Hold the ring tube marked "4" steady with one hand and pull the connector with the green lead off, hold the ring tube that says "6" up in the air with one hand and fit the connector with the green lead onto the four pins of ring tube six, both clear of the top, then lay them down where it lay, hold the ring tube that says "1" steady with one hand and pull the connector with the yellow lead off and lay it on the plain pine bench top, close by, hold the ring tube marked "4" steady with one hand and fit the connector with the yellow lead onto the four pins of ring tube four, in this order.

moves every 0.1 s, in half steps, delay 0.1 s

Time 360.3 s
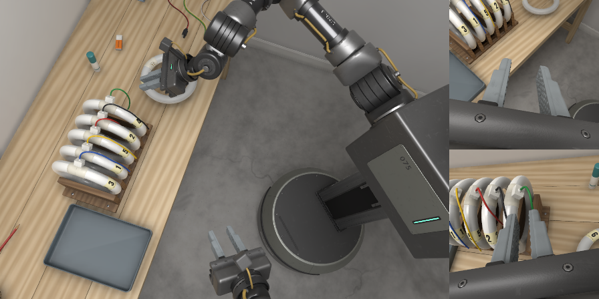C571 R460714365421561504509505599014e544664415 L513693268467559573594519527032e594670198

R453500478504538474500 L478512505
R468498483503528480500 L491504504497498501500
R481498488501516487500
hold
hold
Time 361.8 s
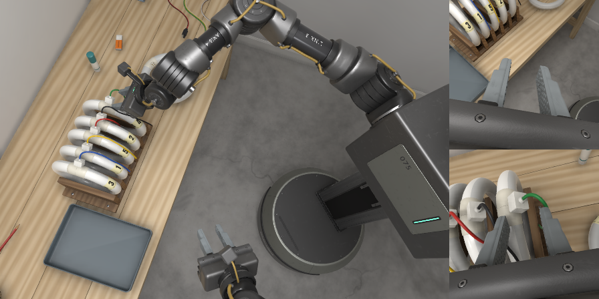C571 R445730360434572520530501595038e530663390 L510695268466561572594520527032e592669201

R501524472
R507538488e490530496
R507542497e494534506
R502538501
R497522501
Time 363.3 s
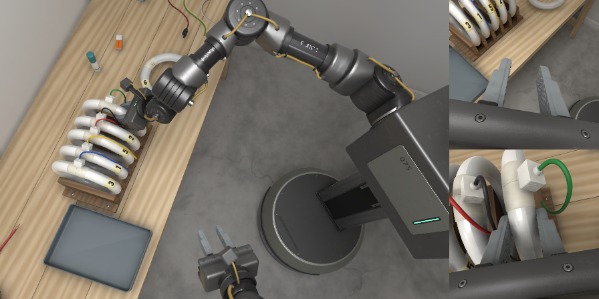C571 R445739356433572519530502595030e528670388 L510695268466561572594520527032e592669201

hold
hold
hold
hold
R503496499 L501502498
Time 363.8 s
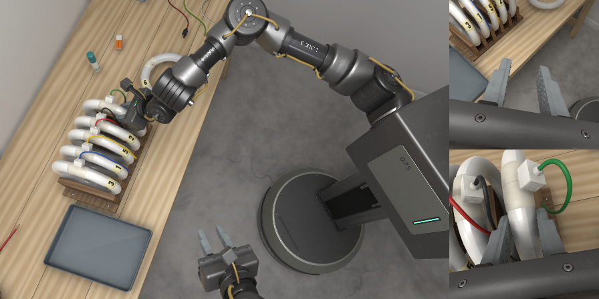C571 R445739356433572519530502595030e528670388 L510695268466561572594520527032e592669201

R511476497502500501500 L502508485495502504500
R521452492503500502500 L505516473489504507500
R533420488504500509500 L507516467487506509500
R543400487507500516500 L509514470489506507500
R534386498508500521500 L507508481
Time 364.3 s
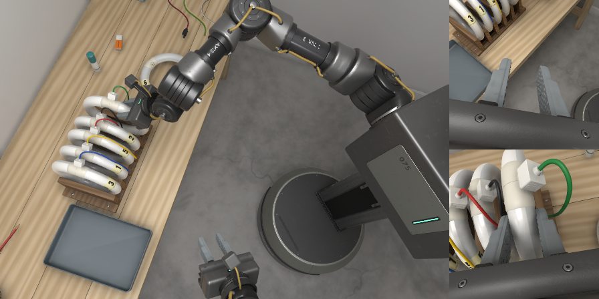C571 R451726354430568521530501596030e530663390 L511698263466565568594526523032e594669198

R514382511510500525500e524440510
R490384531509500527500e530438516
R471388546510500530500e529454525
R453392549510502532500e520484529
R443398535514498535500
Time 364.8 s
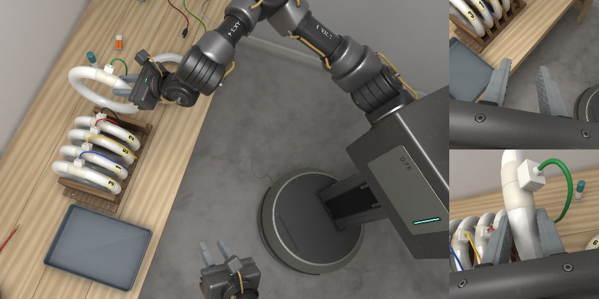C571 R448698362416547526529500596030e536652395 L512699262466565568594527522032e594668198

R457418501521484530500
R483438466532468527500e515510536
R518462433540454518500e515524547 L501500498
R543482420545448511500e517532553
R554494413544446509500e517526548 L502498501499500502500
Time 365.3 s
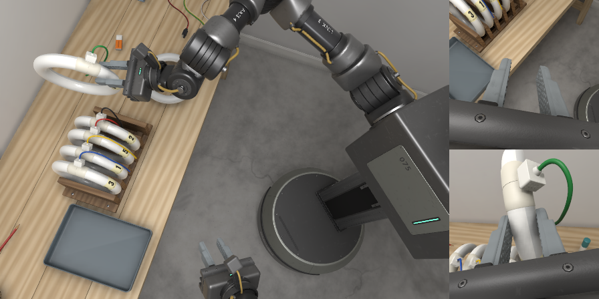C571 R446684353404525510504477597030e539655403 L511699262466565568594527522032e594668198

R557504408545444507500e520518543
R559508405545444507500
R564514398547444508500
R569520397546444510500e501528517
R572526396546444510500e496524507
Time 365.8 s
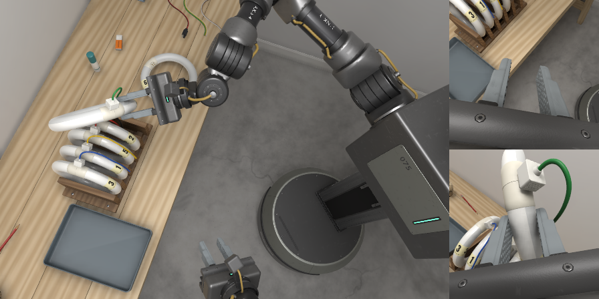C571 R461687330406522474466441574030e542660410 L511699262465565567594527522032e594668198

R574532397547446508500
R577536392547446508500
R582544388546444510500
R584550388546444510500e479488461
R589556388546444510500e474480444
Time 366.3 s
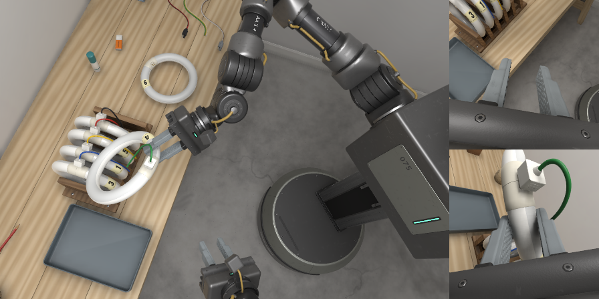C571 R479696304423532445448418524030e539660405 L511699262465565567594527522032e594668198

R588560390544446509500e472472431
R582560398540452508500e471478425
R571552412535460508500
R557542434527470505500
R540528454518478504500
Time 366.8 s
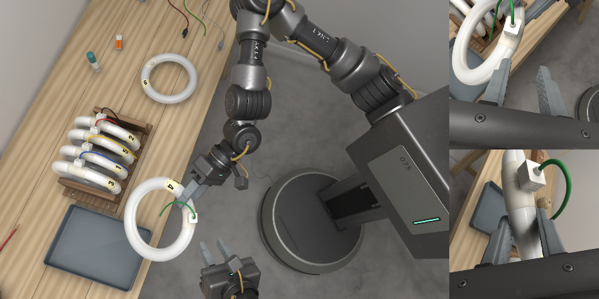C571 R498710281444548433454414477030e532654388 L511699262465565567594527522032e594668198

R521514478508488503500
hold
R502500501
L502500501
hold
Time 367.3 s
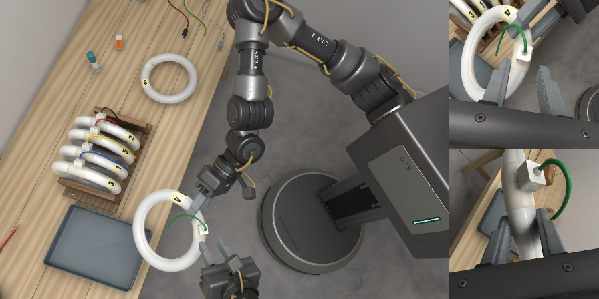C571 R500712278447550432456415471030e531654385 L511699262465565567594527522032e594669198

hold
hold
L495508511
L489518521
L484528530501500498500
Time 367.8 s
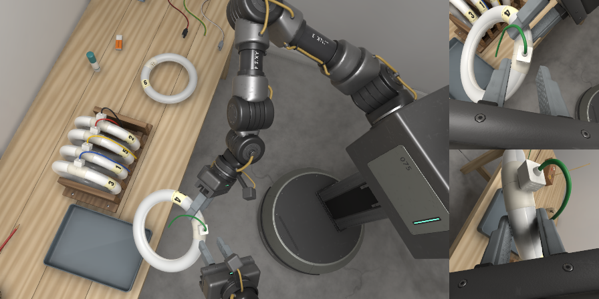C571 R501712278447550432456415471030e531654385 L511700264465565568594527522032e593669199

L484528530
L487524528
L490518520
L495510511
hold
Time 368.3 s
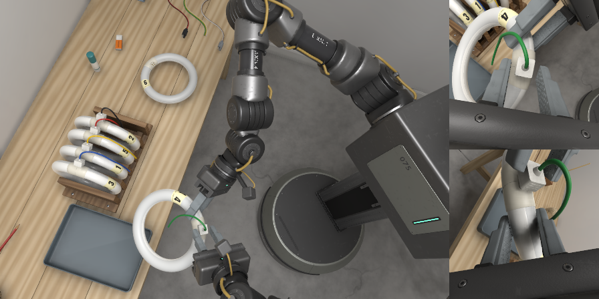C571 R500712278447550432456415471030e531654385 L507706270466565568594526522032e590672204

hold
L501500498500500500468
hold
hold
hold
hold
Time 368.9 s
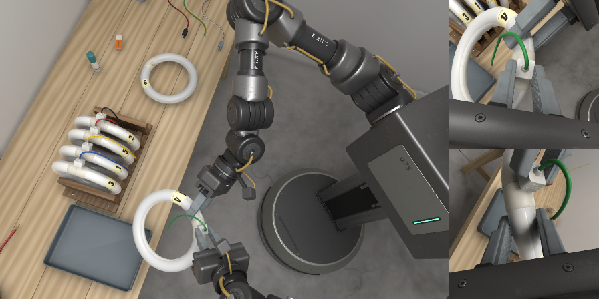C571 R500712278447550432456415471030e531654385 L507706269466565568594526522020e590672204

hold
L500490496497500501500
L498482492494500501500
L497474489
L497470489496500502500
L501462487501498503500
L503458483506498501500
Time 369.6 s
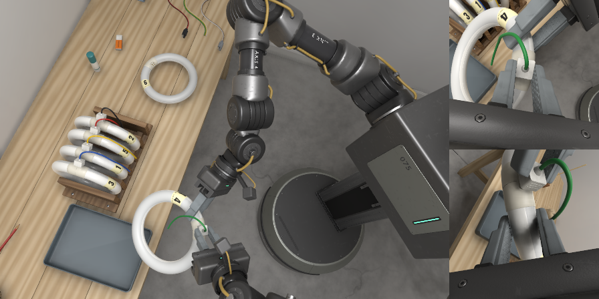C571 R500710277447548431456414474030e531654385 L507703269467568566594527520020e590667206

L506472487
hold
hold
hold
hold
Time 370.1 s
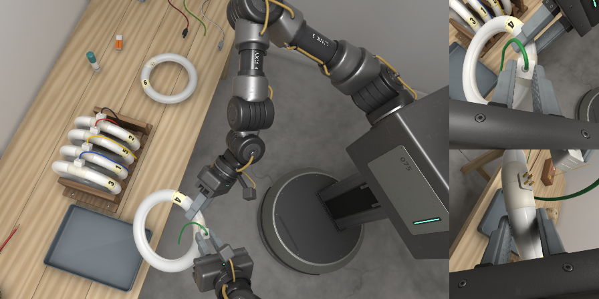C571 R501712278447550432456415471030e531654385 L508698267466565567594527522020e591666205

hold
hold
hold
hold
hold
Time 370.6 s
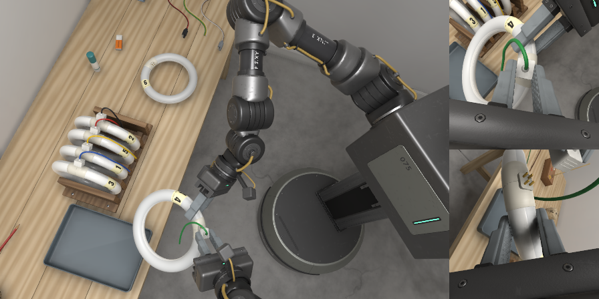C571 R501712278447550432456415471030e531654385 L508698267466565567594527522020e591666205

hold
hold
hold
hold
hold
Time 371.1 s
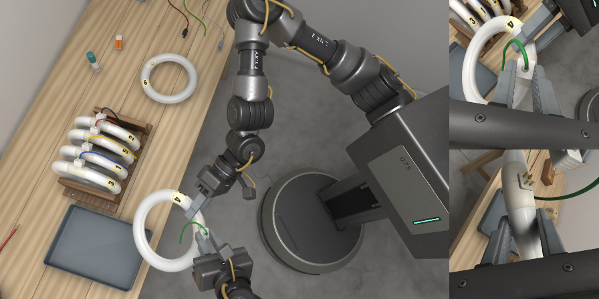C571 R501712278447550432456415471030e531654385 L508698267466565567594527522020e591666205

hold
hold
R499488513491508499500
R494476529483518497500
R489462547473528495500
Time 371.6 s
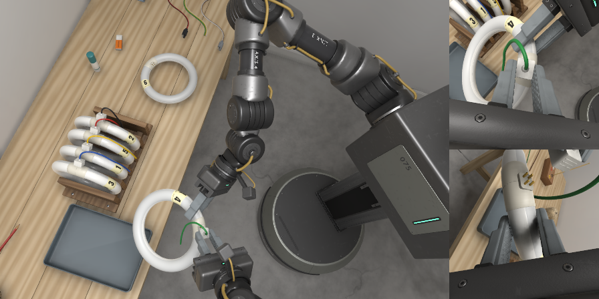C571 R500711279445548432454414476030e532655388 L508698266466565567594527522020e591666205

R485454561467536493500 L502496501
R478450573460544492500e522494547 L502484501
R471446581456548491500e526482538 L502470501
R466448585456552491500e525474528 L506466501494504506500
R461452589457552490500e521474515 L512474503485508512500
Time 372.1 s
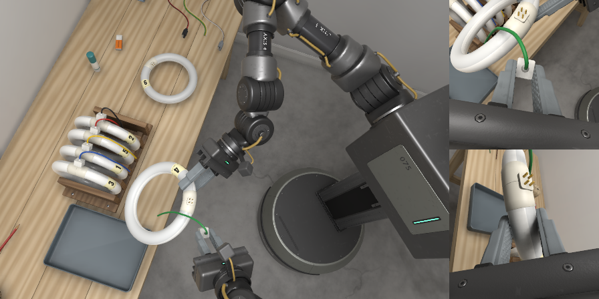C571 R495699296426533442447417520030e538653398 L508694267466565567594527522020e592663206

R457454588456552487500e516470501 L517500506476512520500
R453458591456554487500e511468490 L521524508469514528500
R447460592458554488500e508468479 L522538509466514528500
R446464591459554486500 L524538508469514528500
R440468592460556485500e514456478 L519532507471514524500
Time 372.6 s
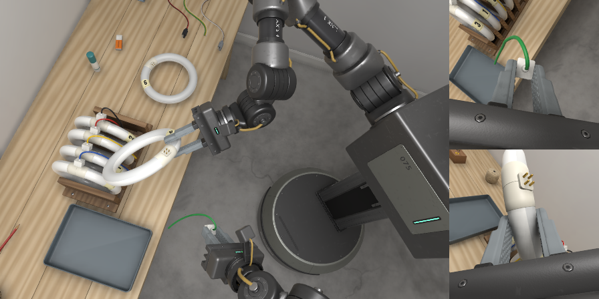C571 R484689318409526468459440568030e541646398 L512697269459572555588548503020e594662201

R438472596460556485500e515460483 L516528508476512520500
R435476596460556485500e512472489 L513518506482508514500
R432478594461554483500e508486495 L510514504489506510500
R429480595462554481500e502494497 L506508501494502506500
R427484594462554481500e497498493
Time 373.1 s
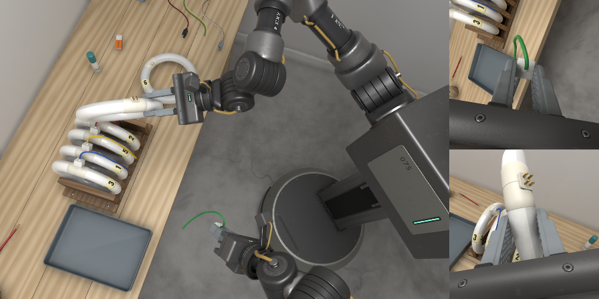C571 R468683341406535502492473596030e544641397 L516703270452574547580559488020e595662199

R427492591461554480500e491500485 L500500500
R431504584463552479500
R461544556473536479500
R492586524483520478500
R508610491491508480500
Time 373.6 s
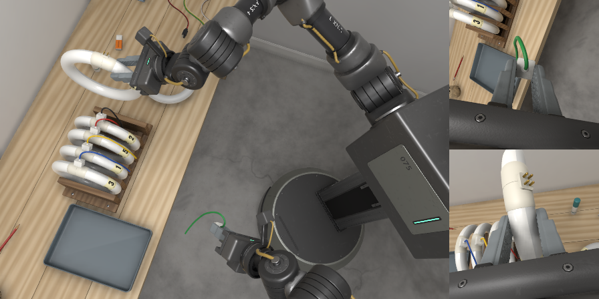C571 R453687360420555523527499596030e540644394 L516703270452574546580559488020e595662199

R505614473494504482500
R499612464497500486500e469536467
R491612466496500488500e467546470
R484606480496500488500
R480602497496500488500
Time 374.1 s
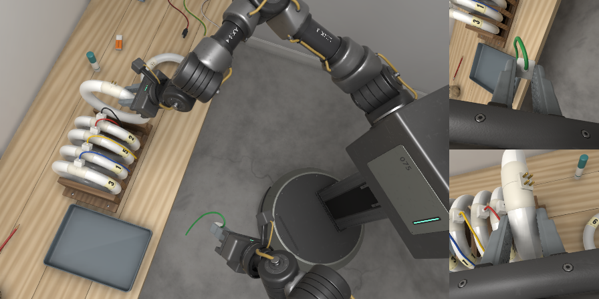C571 R453716353429566523530499595030e532655387 L516703270452574546580559488020e595662199

R477586507496498491500
R476570508
R479550508499500497500e487546501
R484538507e490538501
R487530506
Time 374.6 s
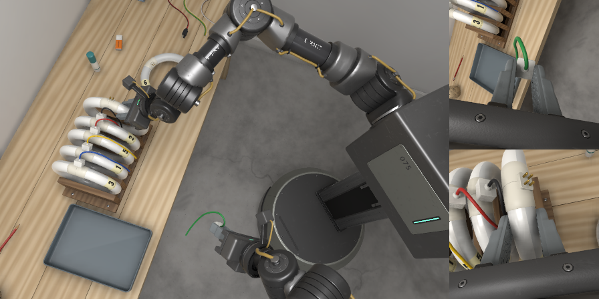C571 R447734355433572521529499596030e528666386 L516703270452574546580559488020e595662199

R488526504
hold
R497504501
R500500500
hold
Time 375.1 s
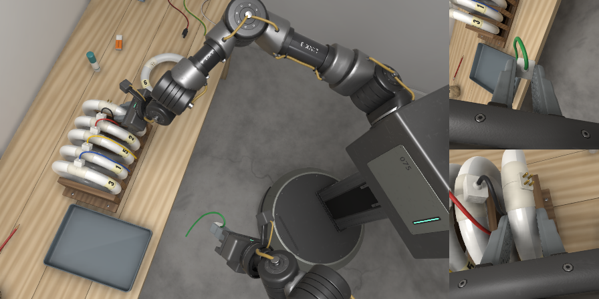C571 R445739355433571521529500596030e527668386 L516703270452574546580559488020e595662199

hold
hold
R500500500498500499510
R500500500498500499508
hold
hold
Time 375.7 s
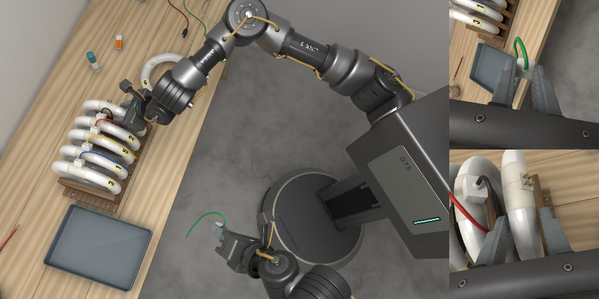C571 R445739355433572520529500596038e527668386 L516703270452574546580559488020e595662199

R507490497
R520472494
R532452499501496498500
R538436514498490496500
R541450547495480492500
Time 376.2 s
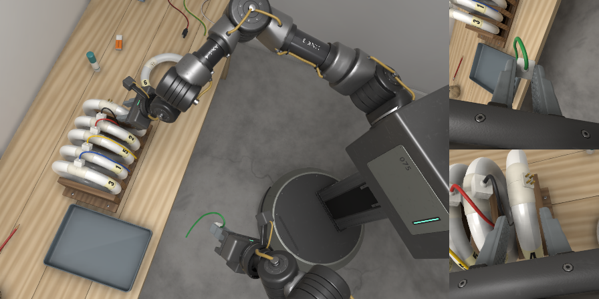C571 R450731356434572518527500596038e530664391 L516703270452574546580559488020e595662199

R546490585491468487500
R548530612489458484500
R548548627489454484500
R545550625490452486503
R541552623493452489500
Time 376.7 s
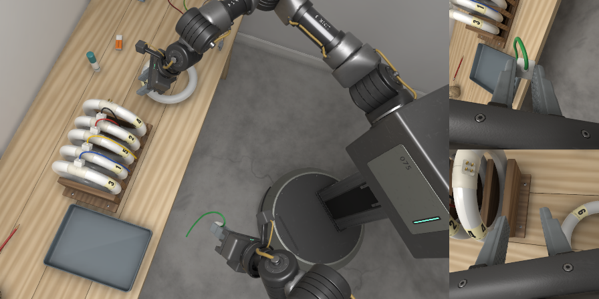C571 R461736382441580491494506600038e550676425 L516703271452575546580559488020e595662199

R536554619496454491507
R531560621497454493500
R521564621500456496500
R513570623504456500500
R502568614508460503500
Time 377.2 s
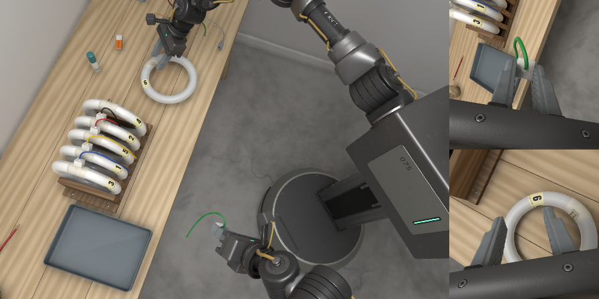C571 R468751411453583469457509590045e562687436 L516703270452574546580559488020e595662199

R496566601510464506500
R491554579509472508500
R490542557509480508500
R492526535506488506500
R497512517
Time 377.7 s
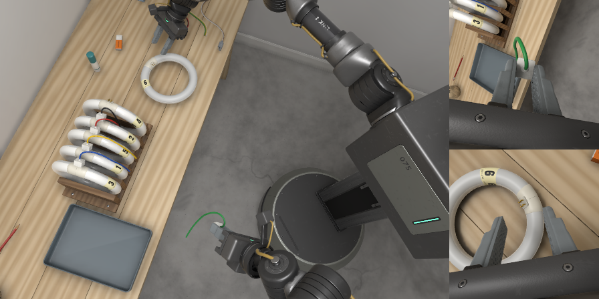C571 R466763430457583464437501578045e555688431 L516703270452574546580559488020e595662199

hold
hold
hold
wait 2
R499500497
hold
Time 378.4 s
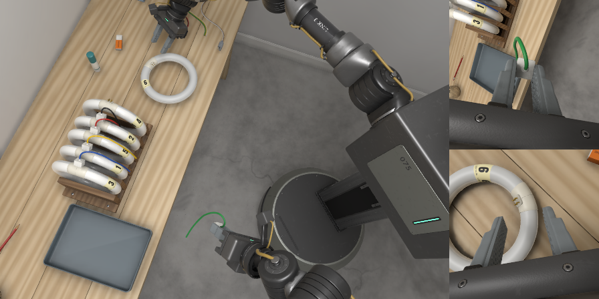C571 R466764431456583465437500578045e555688431 L516703270452574546580559488020e595662199

hold
hold
R497516498
R492534497
R489554495
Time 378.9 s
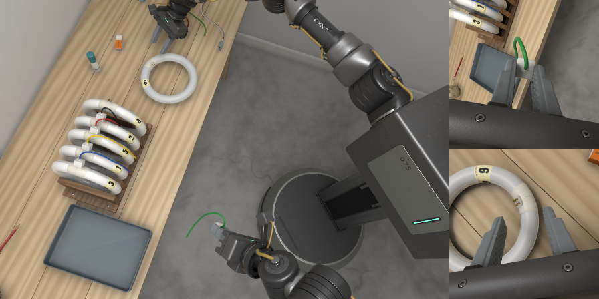C571 R466766430456583465437500578045e554689430 L516703270452574546580559488020e595662199

R485564493500500500497
R488564493
R490556494
R493542496
R493532493
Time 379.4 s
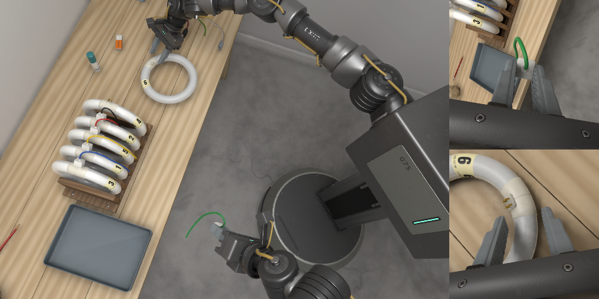C571 R463780429457583464437501578042e549697425 L516703270452574546580559488020e595662199

R496516495
R498506496
hold
hold
R500498500500500500460
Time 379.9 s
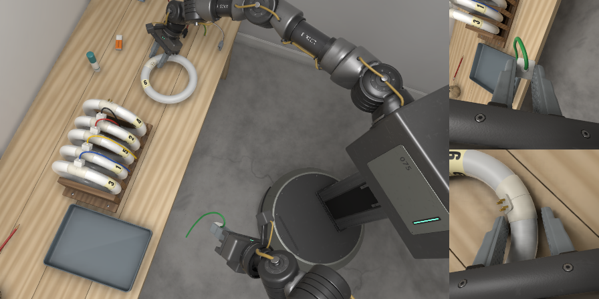C571 R462784428457583464437500578042e548699424 L516703270452574546580559488020e595662199

hold
R500500500
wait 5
R502500501
hold
hold
hold
R501478498
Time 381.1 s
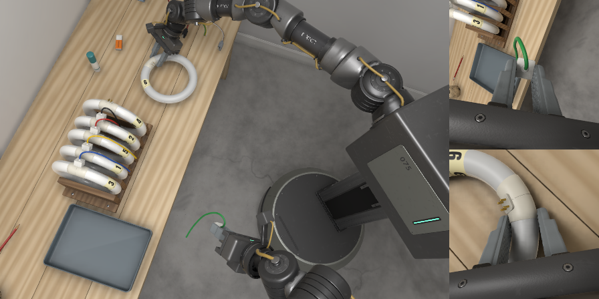C571 R462783428457583464437501578032e548699424 L516703270452574546580559488020e595662199

R503454492
R516438463500496500500
R530438429498492499500
R542446399497488498500
R548454381495486497500
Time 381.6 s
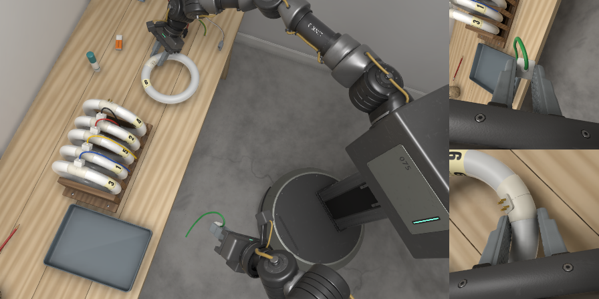C571 R465772419457583464435500576032e556690431 L516703270452575546580559488020e595662199

R552458372495486497500
R553458370495486497500
R552458372495486497500
R552458372495484497500
R553460370494484499500
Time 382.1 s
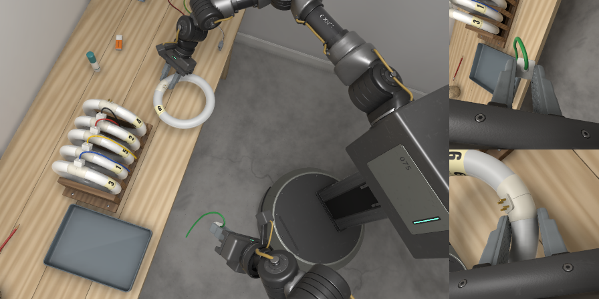C571 R478762389463582457427503568032e562689436 L516703270452575546580559488020e595662199

R553460370494484499500
R553460370495486497500
R552458372495486497500
R550458371495486497500
R552460372495486497500
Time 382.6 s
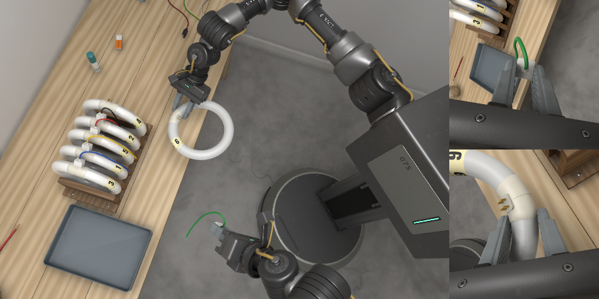C571 R491753357470581450419505558032e556686432 L516703270452575546580559488020e595662199

R553460370495484497500e450472452
R553460373495484497500e447468446 L502500501
R552458375495486497500e446466440 L509500513502502501500
R552460375497486498500e442470431 L517500529503504502500
R551458376497486498500e443466425 L529500549504508505500
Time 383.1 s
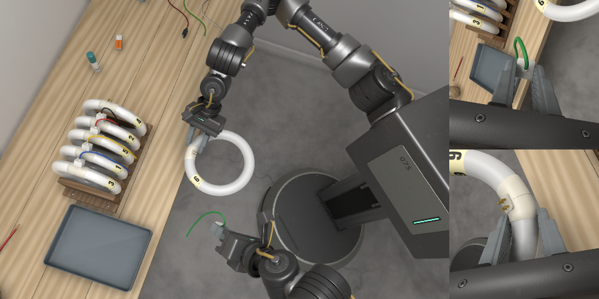C571 R503743326478580444413509548032e543679418 L516703272452574547579560488020e595663199

R550460378495486497500e446464417 L535502562506508506500
R547464390495486497500e454468422 L536510570508510505500
R540468405496488500500e463472427 L535518569508510505500
R531476427497492501500 L518540547
R522482450498494499500 L501556522503502502500
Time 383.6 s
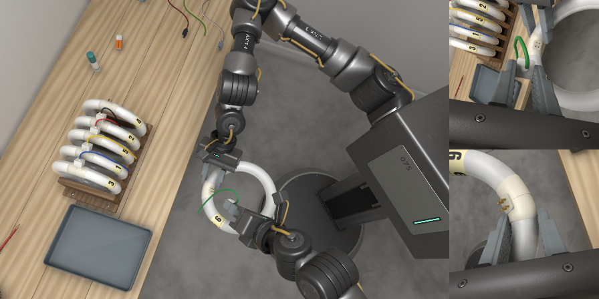C571 R514734298485579440408511538032e532671399 L524706287452569554576564485020e593668200

R511490474 L490566505
R504496490 L488562500
R501500498498500499500 L491550499
R502498501 L494536501
L497518501
